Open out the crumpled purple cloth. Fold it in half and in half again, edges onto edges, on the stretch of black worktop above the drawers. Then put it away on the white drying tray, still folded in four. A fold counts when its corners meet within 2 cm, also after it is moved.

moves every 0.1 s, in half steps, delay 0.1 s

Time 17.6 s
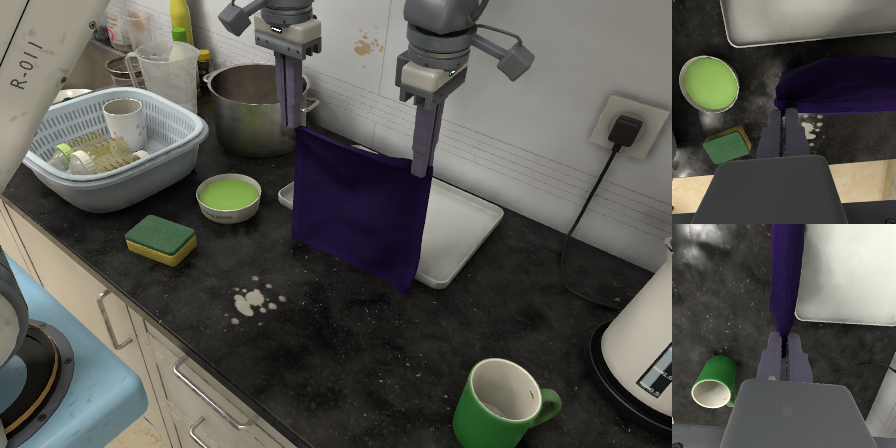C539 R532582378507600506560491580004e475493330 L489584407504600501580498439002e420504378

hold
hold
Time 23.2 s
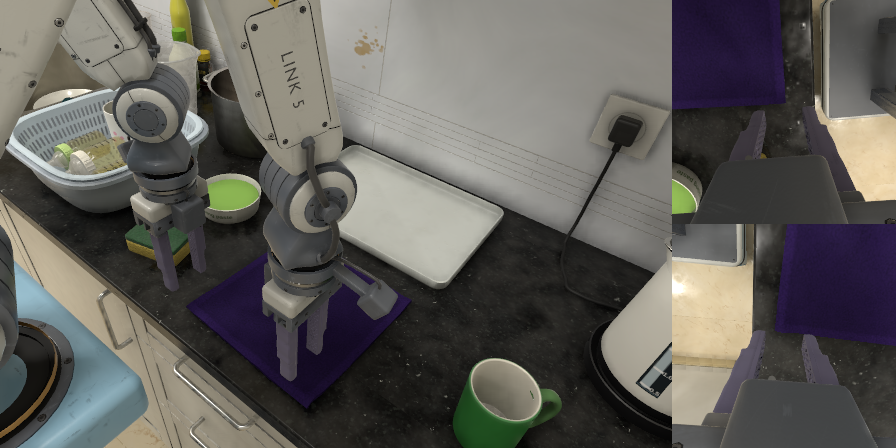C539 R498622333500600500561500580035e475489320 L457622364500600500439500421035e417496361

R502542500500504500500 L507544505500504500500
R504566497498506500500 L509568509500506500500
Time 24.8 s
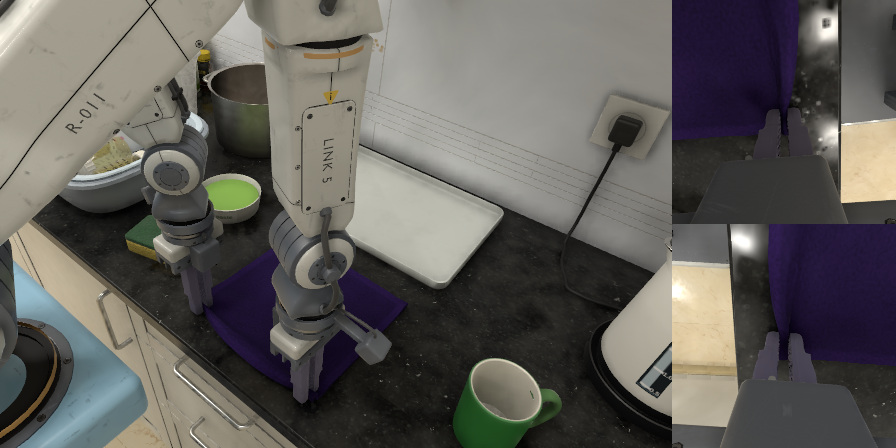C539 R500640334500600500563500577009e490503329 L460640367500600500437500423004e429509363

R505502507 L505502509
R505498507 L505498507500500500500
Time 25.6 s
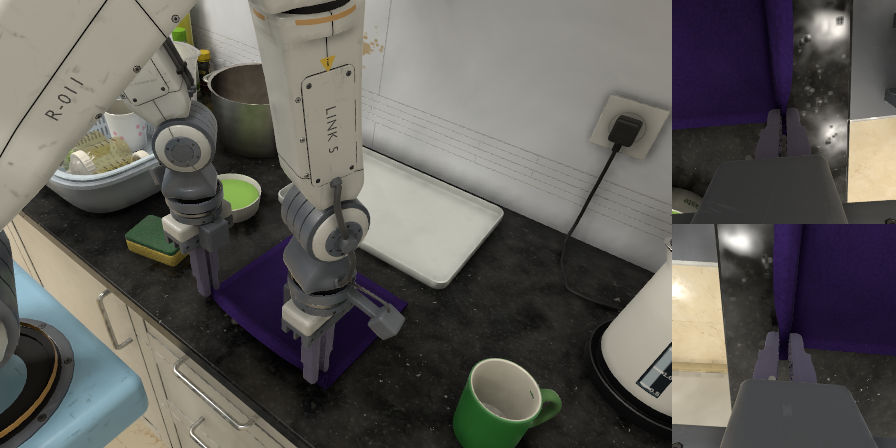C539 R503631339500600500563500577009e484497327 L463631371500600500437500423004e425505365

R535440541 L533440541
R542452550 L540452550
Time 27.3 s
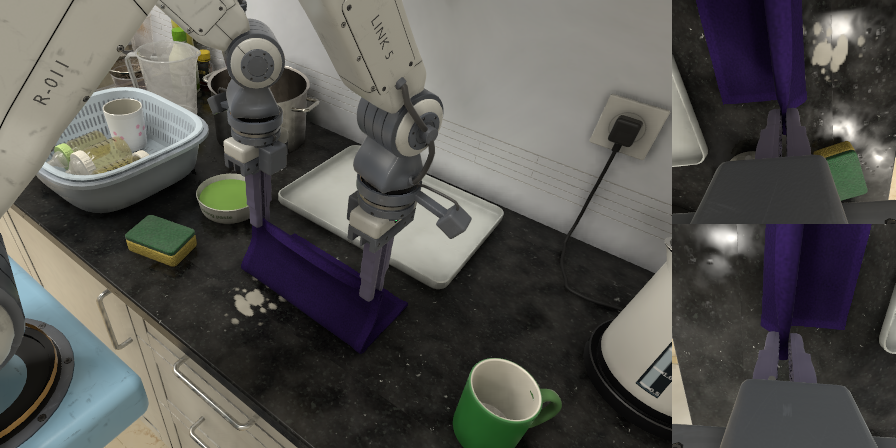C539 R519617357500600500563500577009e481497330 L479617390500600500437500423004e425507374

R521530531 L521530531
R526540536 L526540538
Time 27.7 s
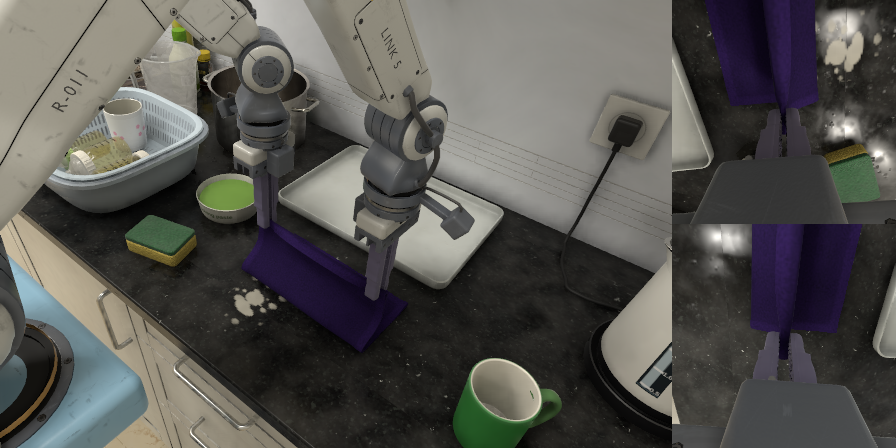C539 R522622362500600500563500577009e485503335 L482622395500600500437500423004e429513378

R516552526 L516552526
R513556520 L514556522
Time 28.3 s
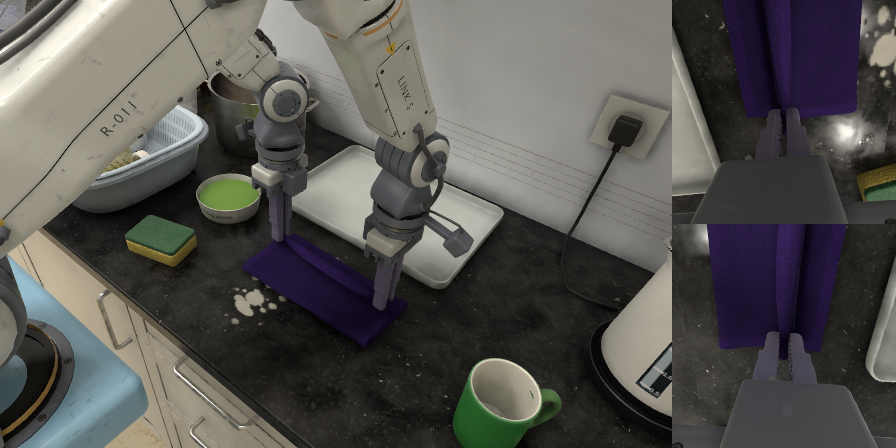C539 R526635368500600500563500577016e491513341 L485635401500600500437500423015e434523382

R508502511 L508502511
R505496509500500500503 L507496509500500500507
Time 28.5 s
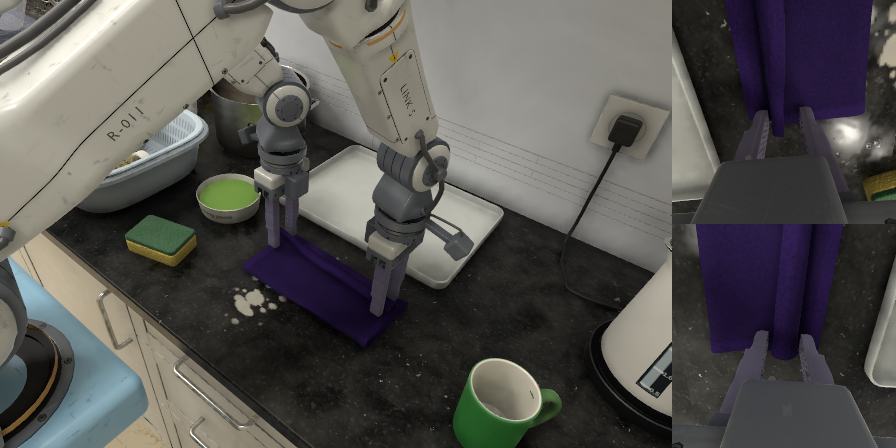C539 R527635369500600500563500577032e492513342 L486636402500600500437500423032e434524382

R505486505 L505488505
R503472504 L502478502500500500505
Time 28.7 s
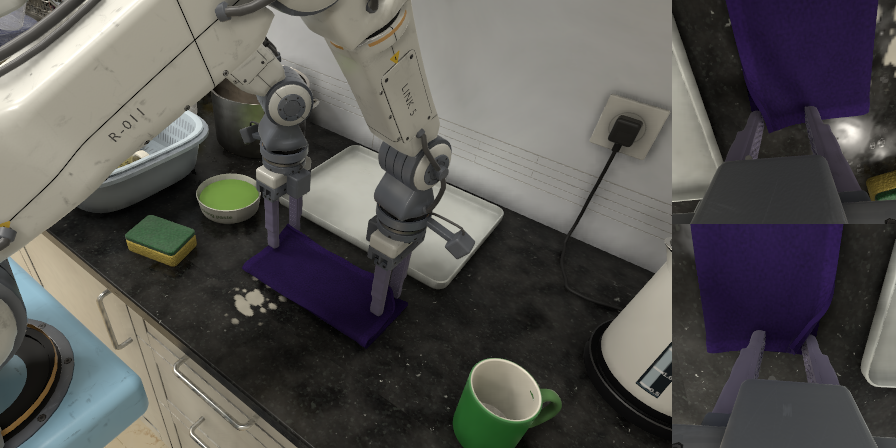C539 R527635370500600500563500577035e492513342 L487635403500600500437500423039e434525383

R502458500 L500462500
R500450500 L500450500500500500505
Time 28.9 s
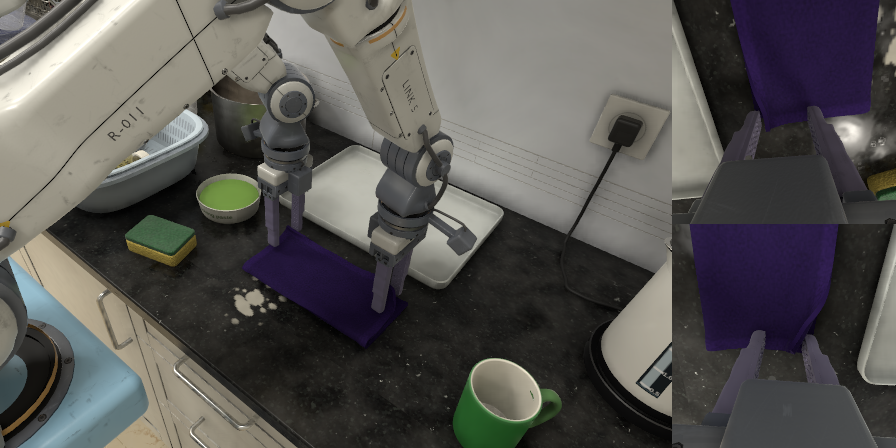C539 R528633370500600500563500577035e491512341 L487633403500600500437500423044e433523382

R500458498500506500500 L496438503500498500500
R500472498498516502503 L491430507500496500505
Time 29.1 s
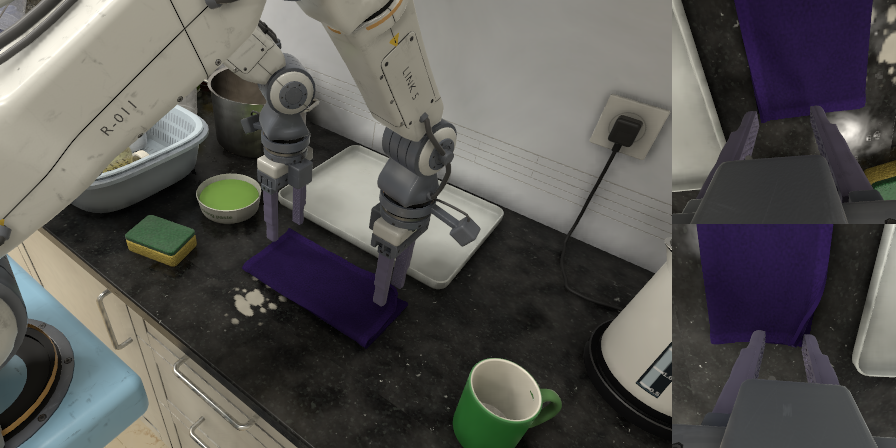C539 R528629370500600500563500577035e489509340 L487629403500600500437500423049e432520382

R499484496496534503500 L478422514500492500500
R499490494495550505500 L467416521500488500504
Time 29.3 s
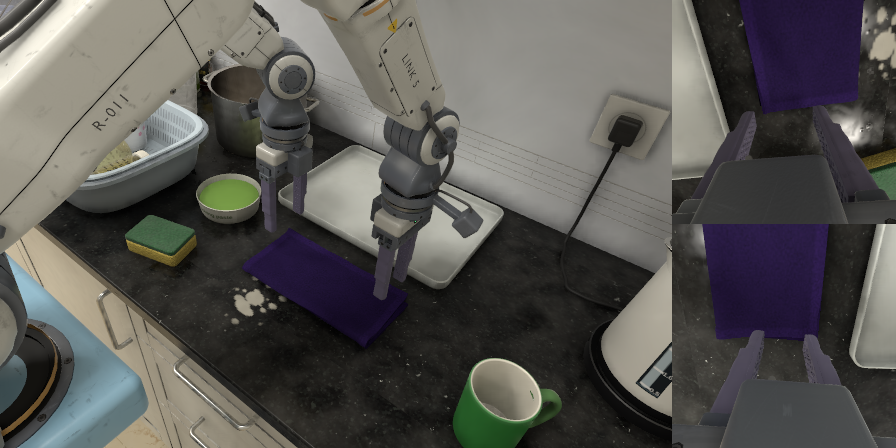C539 R527626370499600500567501574038e489509339 L486623404500600500438500422054e429516382

R499492492495568507500 L456418527500484500500
R498494490495578509500 L450424530500480500504
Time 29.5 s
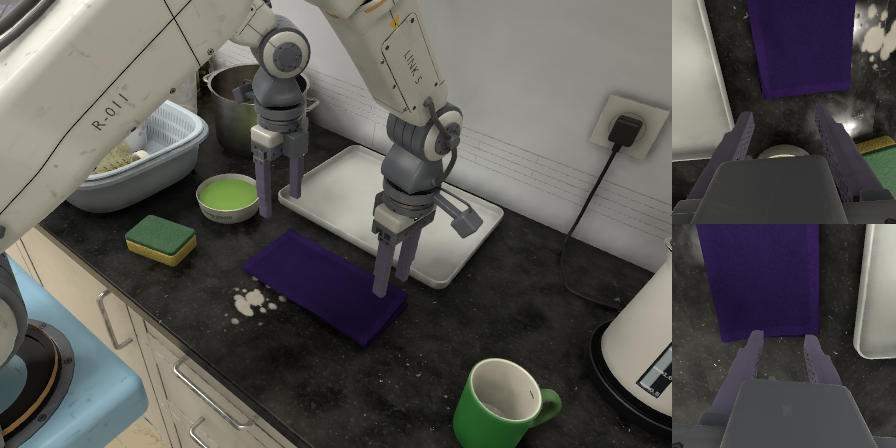C539 R527626369498600498578503563038e489509339 L483616406500600500441500420058e425511382

R498496490496586511500 L446440529500478500500
R496496488496588511500 L442454529500478500504
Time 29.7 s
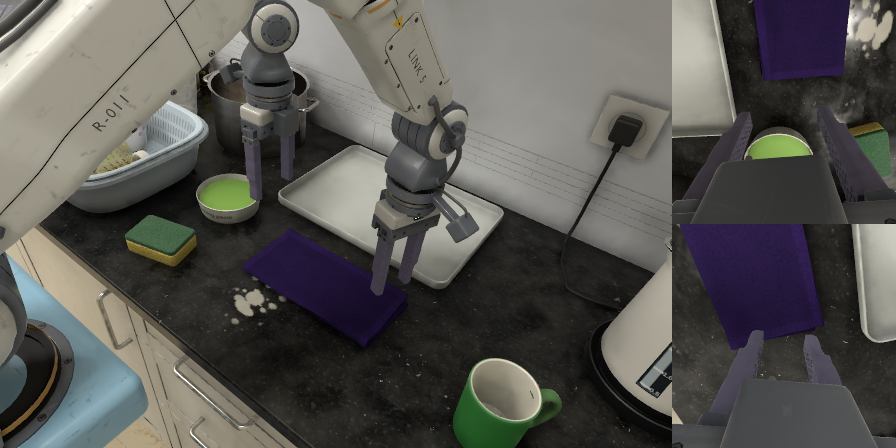C539 R527625368495600498590506543038e490509339 L479610408500600500445500416062e421506382

R496496488498588512500 L430464531500478500500
R498496488500588512500 L414468534500480502504
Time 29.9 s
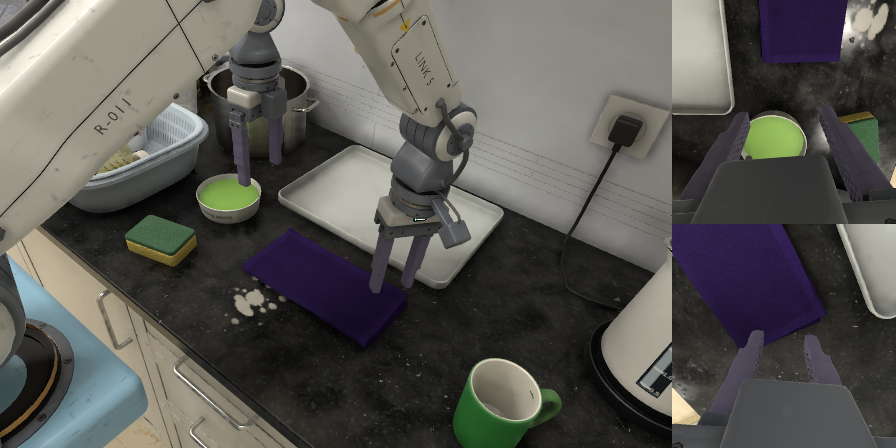C539 R527625367491600498598509519038e491509338 L474606410501600500451500413066e417503383

R498496488500588512500 L394470537500480502500
R498498490502586512500 L381472539500480502505
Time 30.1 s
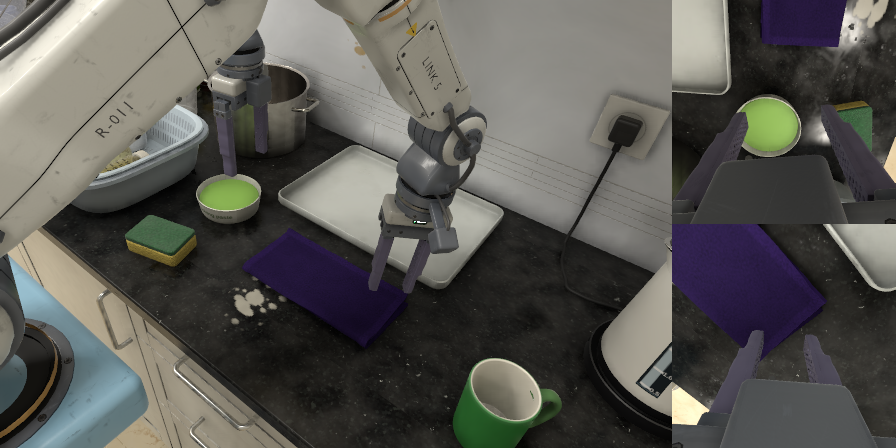C539 R527624367488599501599513494038e492509336 L467603413500600500456500410070e412498383

R498498490504582512500 L371474540500480500500
R498498490504576510503 L370476538500480500505
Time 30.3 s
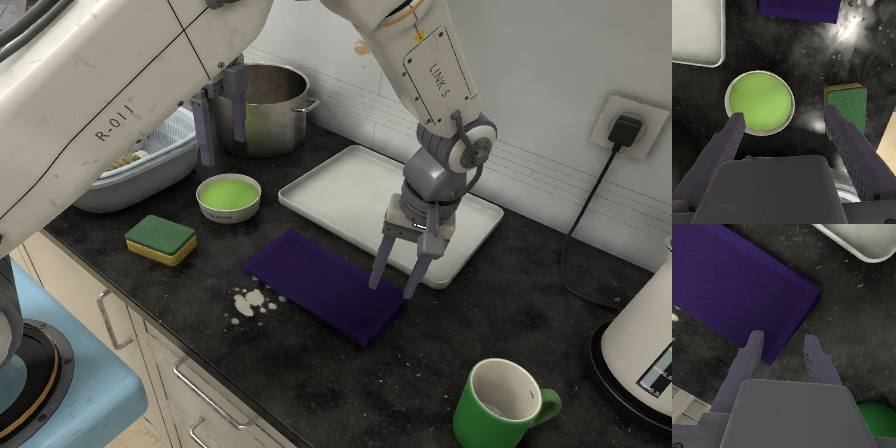C539 R527624366485599505594516470038e493509334 L457601417500600500461500408075e405494383

R499498492503562508500 L389482529500484500500
R499498494503544506500 L416486521500488502500
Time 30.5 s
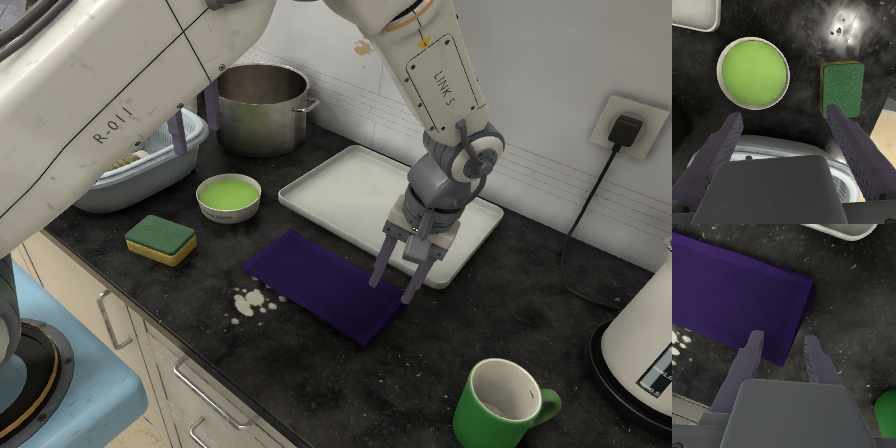C539 R527624365484598509585519450041e494508332 L446599420501600500467500406080e398490383

R500498498502526502500 L451492512
hold
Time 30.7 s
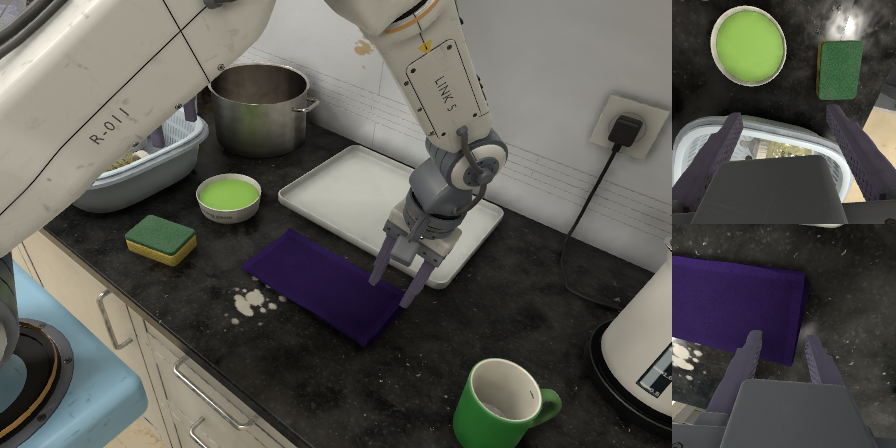C539 R527624364484598512578521440041e494508331 L439598421501600500470500405080e395489383

hold
hold
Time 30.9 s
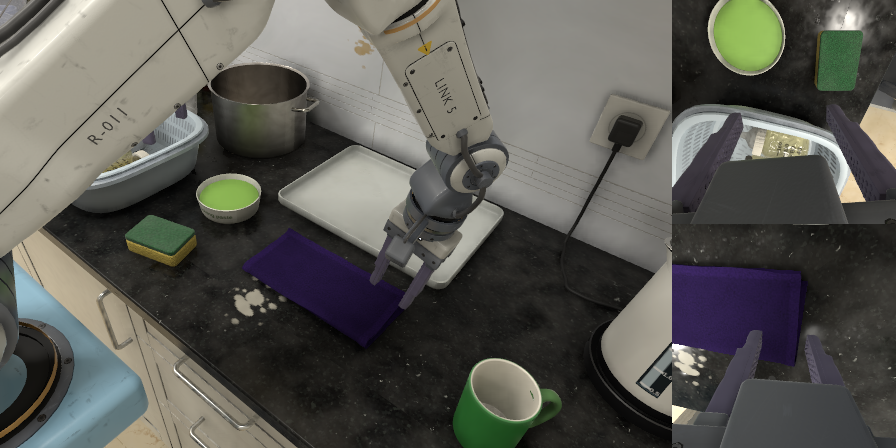C539 R527624364484598513576521438041e493508331 L438598422500600500471500404080e395489383

L500500500
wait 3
R500516500
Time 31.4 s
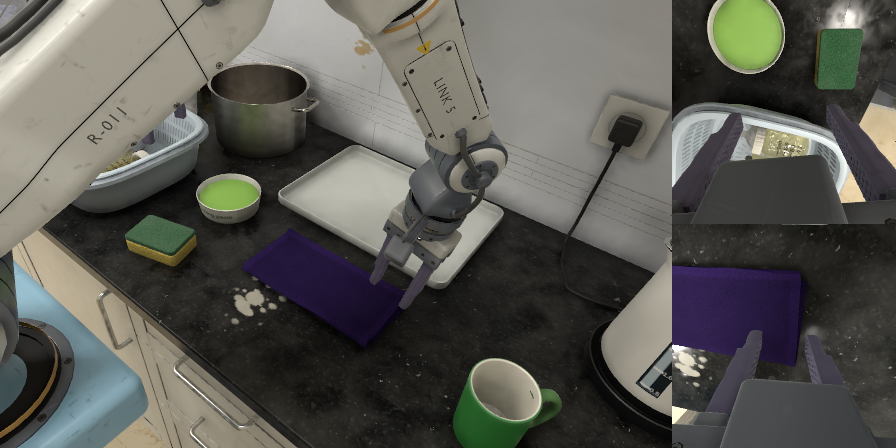C539 R527624364484598513576520438041e493508331 L437598422500600500471500404080e395489383

R502532502500498500500
R502548502
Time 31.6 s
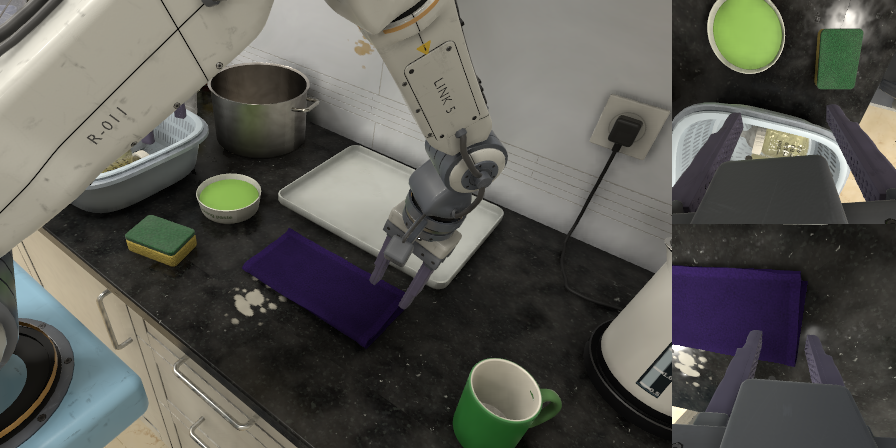C539 R526625364484598513576520438041e494509332 L437598422500600500471500404080e395489383

R505556503500496500500
R502554502
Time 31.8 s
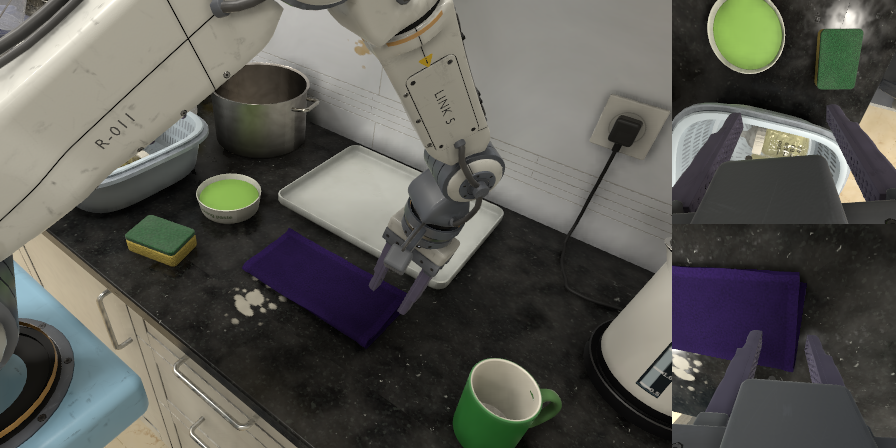C539 R527629365484598513576520439041e496512333 L438598422500600500471500404080e395489383

R500548502
R500536502500500498500
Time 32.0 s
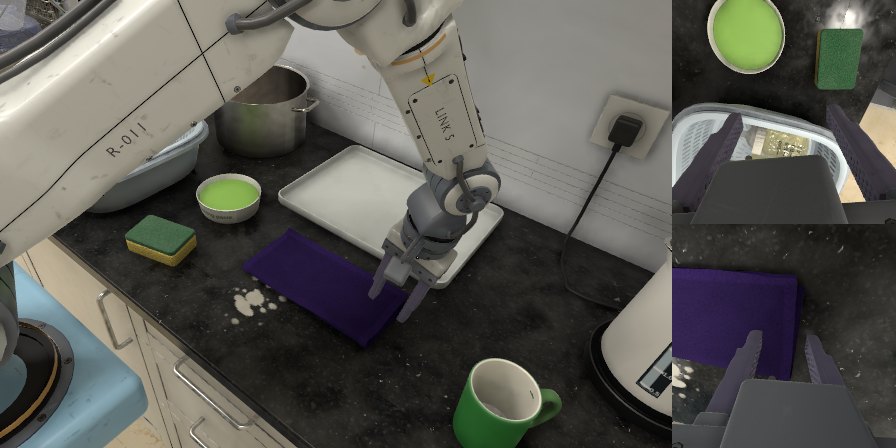C539 R527634365484598513577521439041e498515334 L438598422500600500471500404080e395489383

R500528500
R500518500497500496500
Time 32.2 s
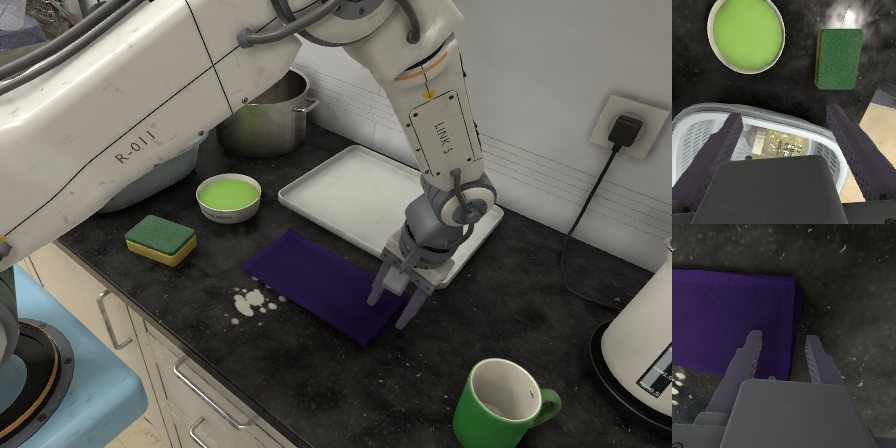C539 R527637365484598513577520439041e499517335 L438598422500600500471500404080e395489383

R500510500497500496489
R498504502495500495500
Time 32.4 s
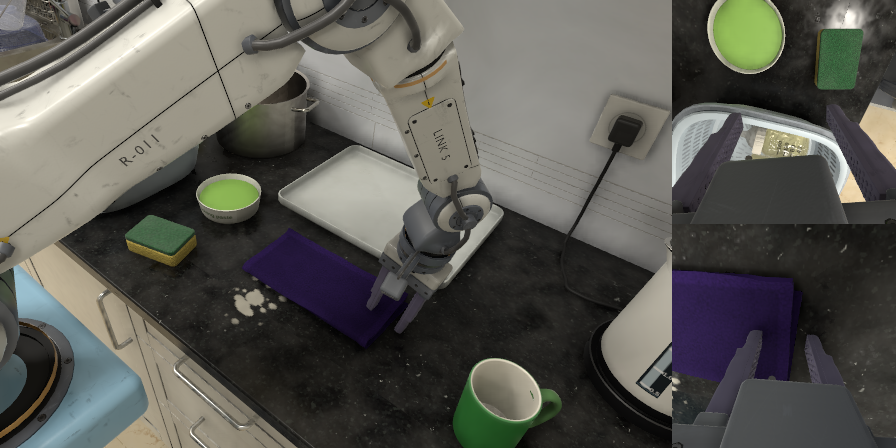C539 R527639365485598512577519439040e499517335 L438598422500600500471500404080e395489383

R496502503495500495490
R495500505495500493500
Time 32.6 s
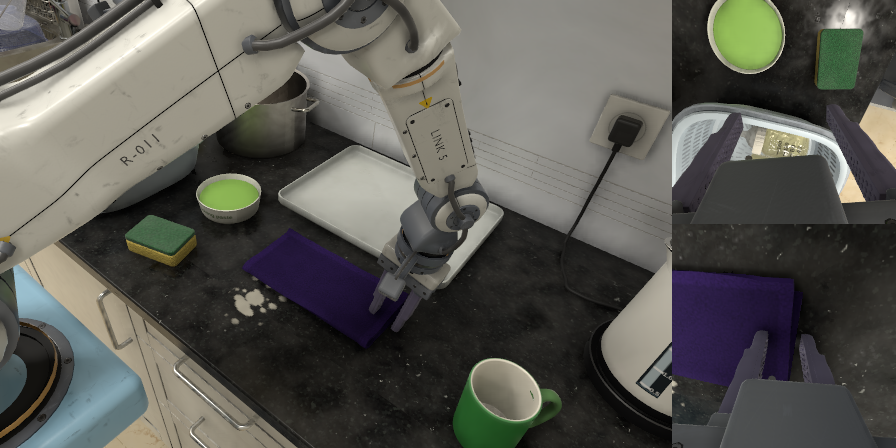C539 R527639365486598511577517439021e498517336 L438598422500600500471500404080e395489383

R491500505495500493490
R491500507495500493500
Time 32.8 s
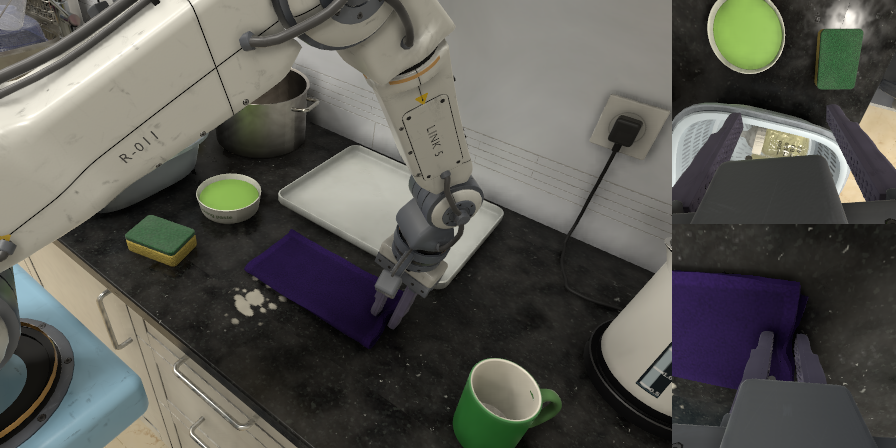C539 R526639365488599509578515439011e497516337 L438598422500600500471500404080e395489383

R491502507495500493495
R491502507495500493495
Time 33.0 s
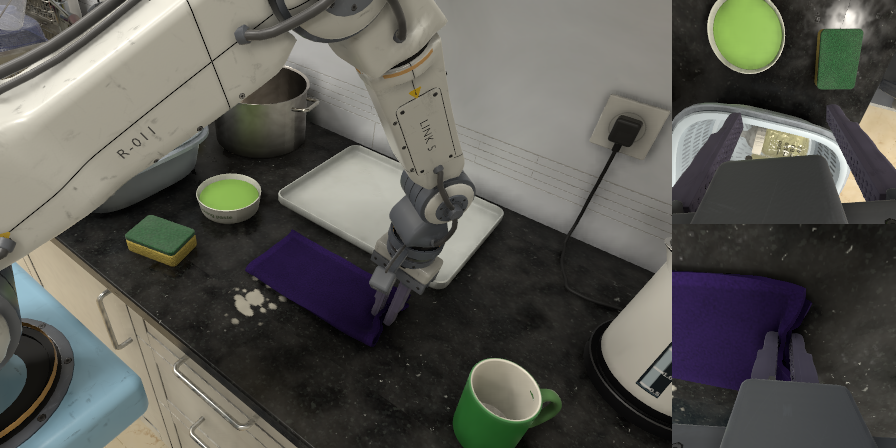C539 R526639366490599508578512439006e496516338 L438598422500600500471500404080e395489383

R491502505495500493500
R492498503493500493500
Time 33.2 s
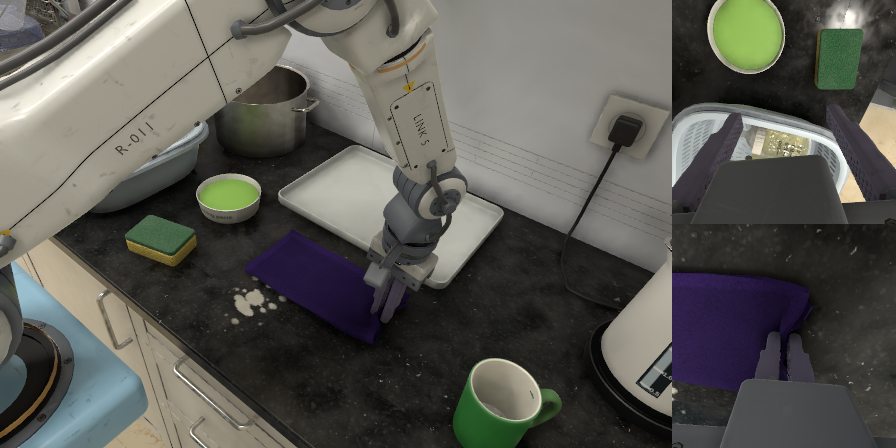C539 R525639367493600506578510438006e495515339 L438598422500600500471500404080e395489383

R495492505493500493500
R493478505493500493500
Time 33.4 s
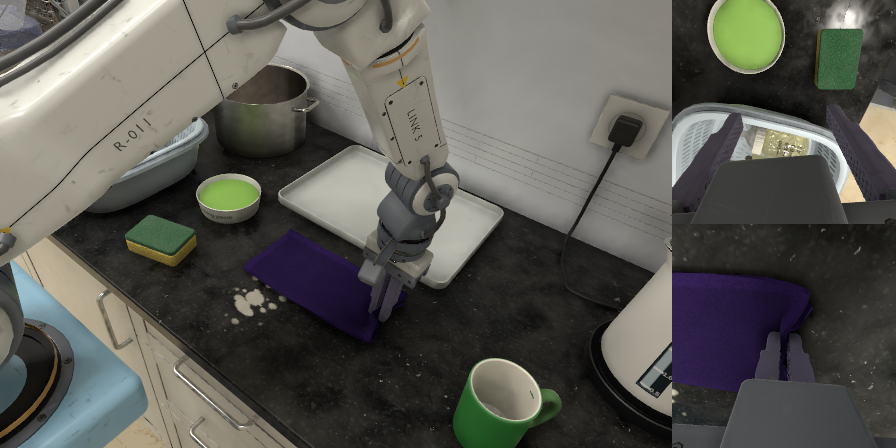C539 R524639367495600505578507438006e494514340 L438598422500600500471500404080e395489383

R487460510495500493500
R478442516495500493500
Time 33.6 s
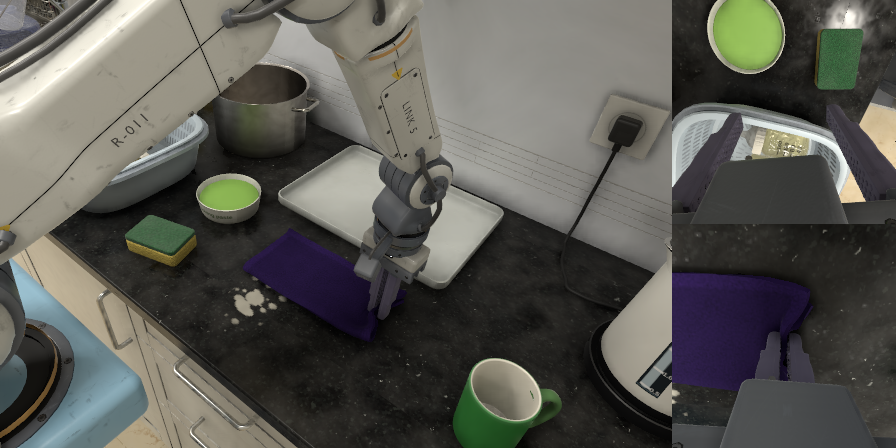C539 R524637367497600503578504438006e492512340 L438598422500600500471500404080e395489383

R473430520495500493500
R466432528495500495500
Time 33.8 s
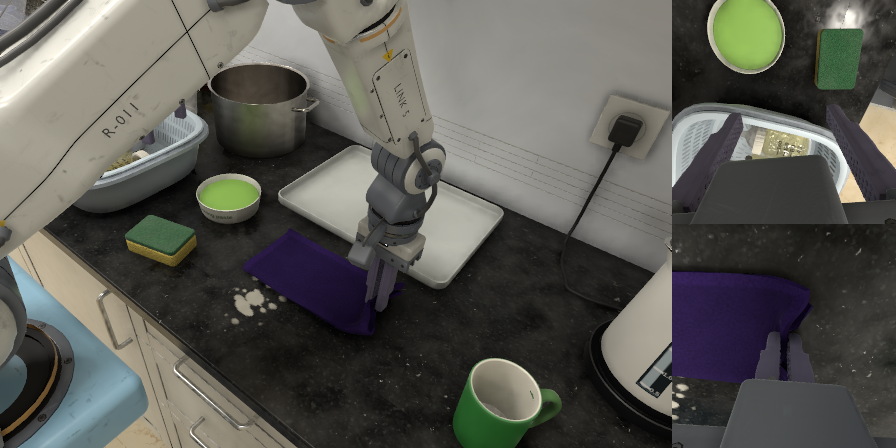C539 R522632369499600501578502438006e488508340 L438598422500600500471500404080e395489383

R460440530495500495500
R448450541495500495500
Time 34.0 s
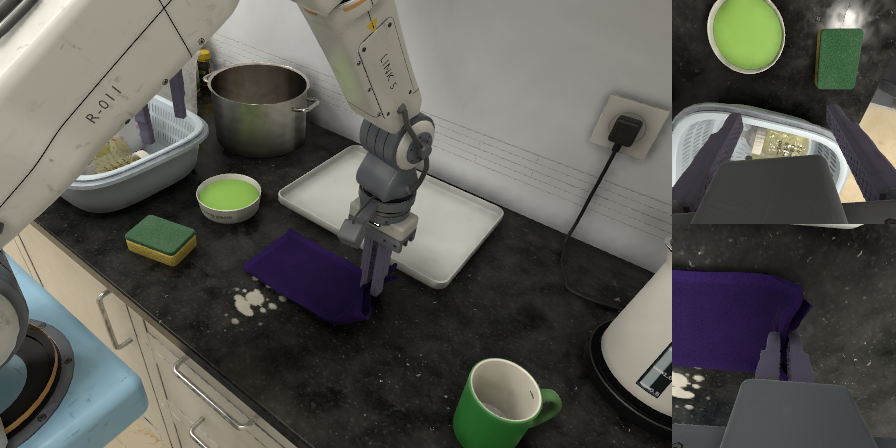C539 R519626371500600500578500438006e483505341 L438598422500600500471500404080e395489383

R437458548495500495500
R428464556
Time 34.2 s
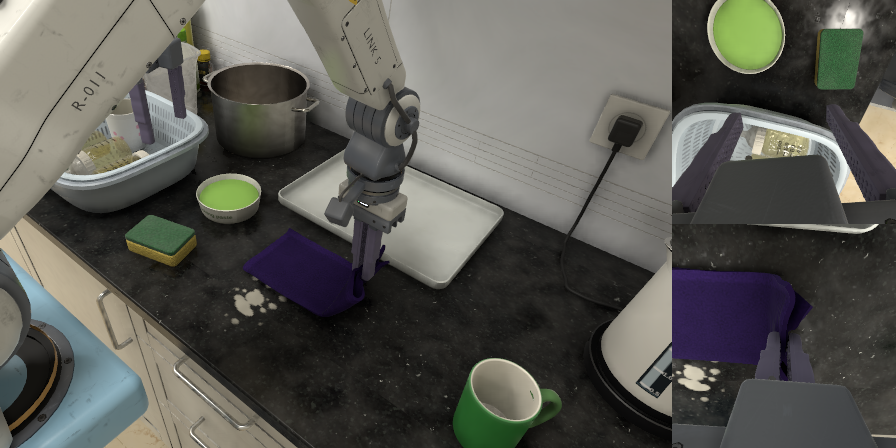C539 R515622374502600499578497438006e479502342 L438598422500600500471500404080e395489383

R428468558498500498500
R437476548498500498500
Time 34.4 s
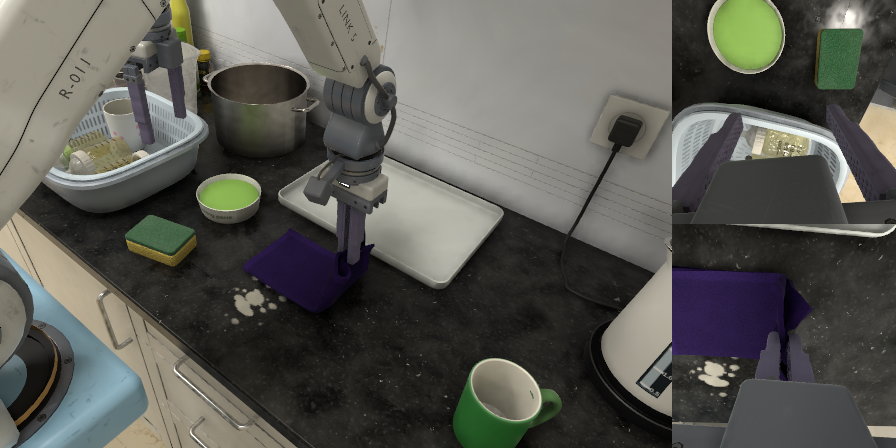C539 R509619379503600498578496438006e474500344 L438598422500600500471500404080e395489383

R453482538
R471490523
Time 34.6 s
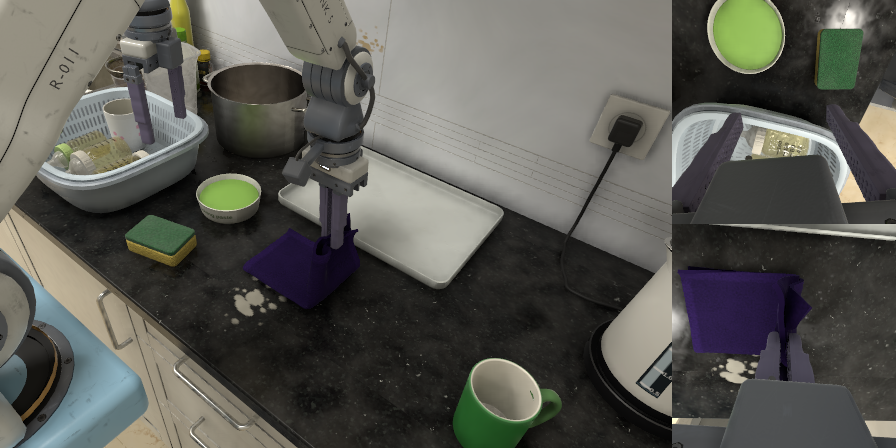C539 R504617383504600497578495438006e471500345 L438598422500600500471500404080e395489383

hold
hold
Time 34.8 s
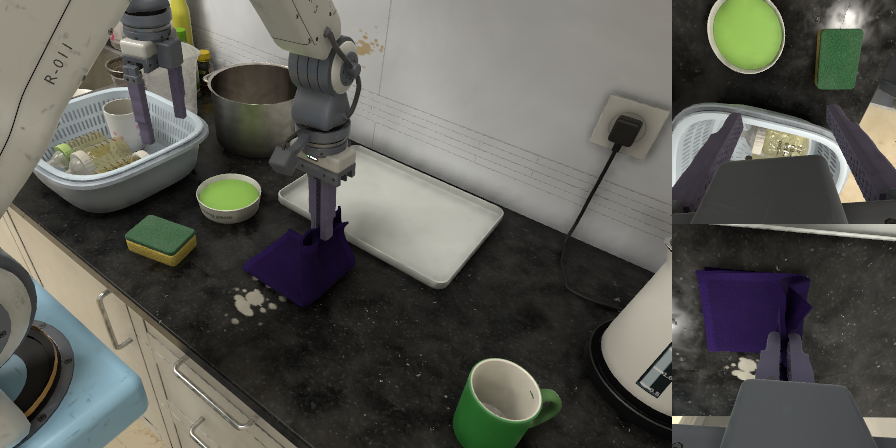C539 R501616385504600497578495438006e470499346 L438598422500600500471500404080e395489383

hold
hold
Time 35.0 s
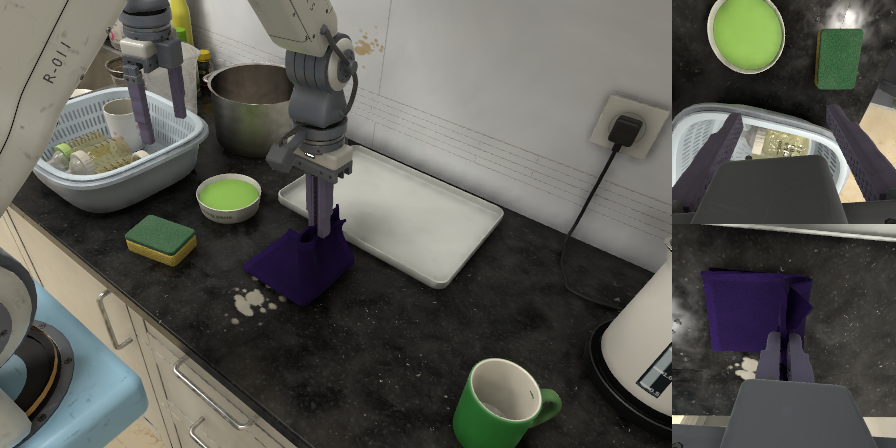C539 R501616385504600497578495438006e470499346 L438598422500600500471500404080e395489383

R489506508500500498500
R478512516497500496500
R460524529495500493500
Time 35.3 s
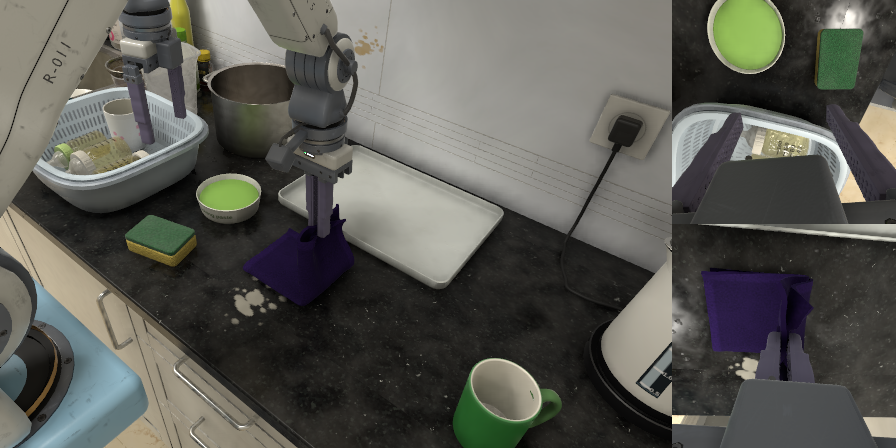C539 R500617386504600497578494438006e469500347 L438598422500600500471500404080e395489383

R449530538493500491500
R447536539490500489500
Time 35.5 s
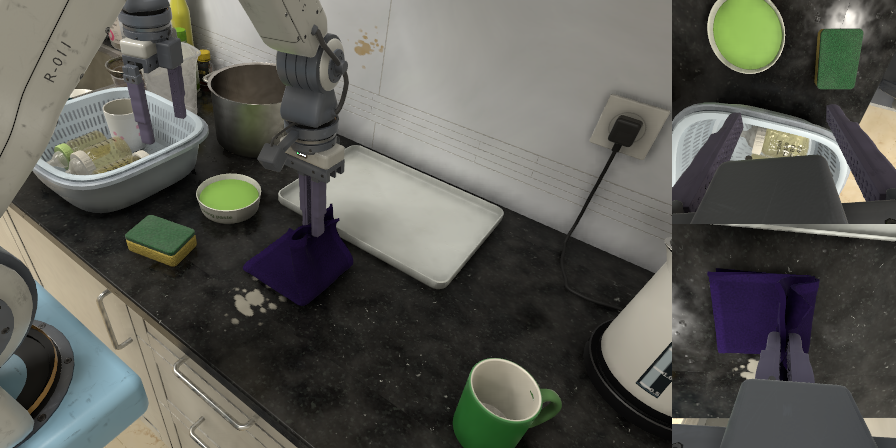C539 R497619388506600495578492438006e467501350 L438598422500600500471500404080e395489383

R453538534490500487500
R464542526490500485500
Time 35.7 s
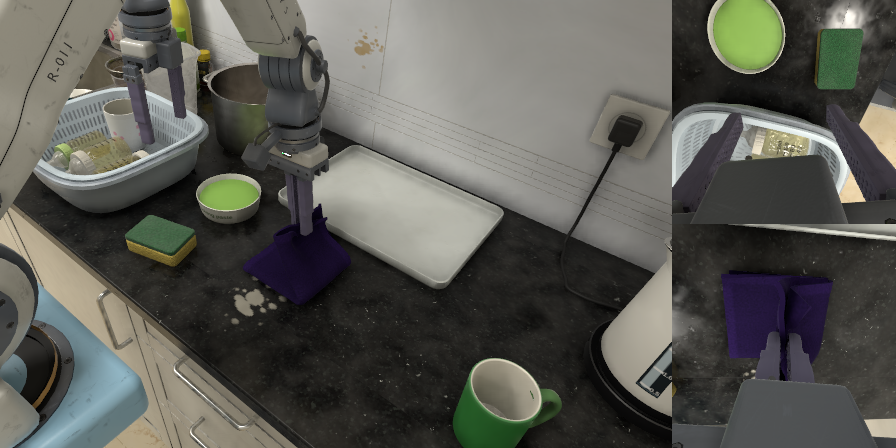C539 R492622392509599492578488438006e464504354 L438598422500600500471500404080e395489383

R471546523490500485500
R474546518490500487490
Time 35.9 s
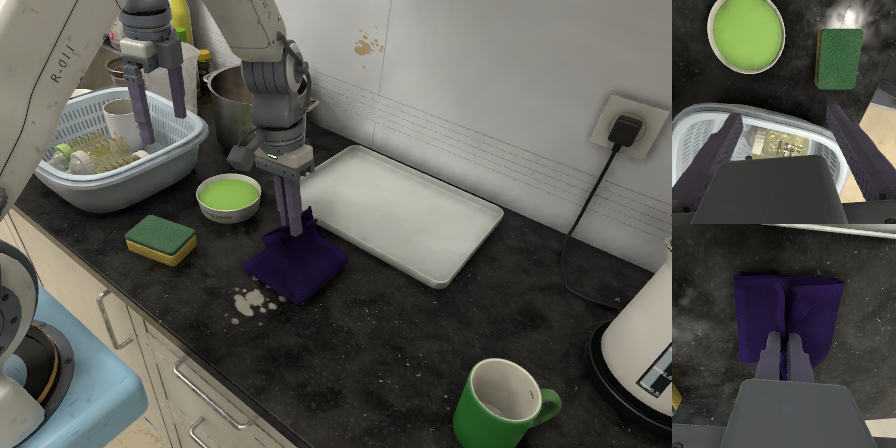C539 R489625394514598489577483439006e462507358 L438598422500600500471500404080e395489383

R478544516492500489508
R482534513495500491490
